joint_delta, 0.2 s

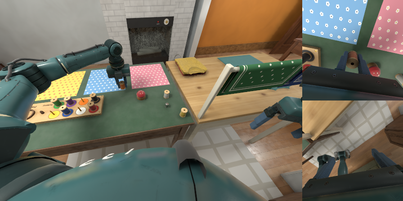R joints -28 119 22 121 109 -70 40, 369 -326 917, 0 0 -100, 0 -100 0, 110. L joints 76 48 -77 82 80 -91 58, 528 303 835, 0 0 -100, 42 -91 0, 28. Torso joints 315. Base. Head 15 48. Camera 106 20 1241, 65 17 -74, 26 -97 0

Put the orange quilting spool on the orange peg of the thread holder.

L515532514529514472496494
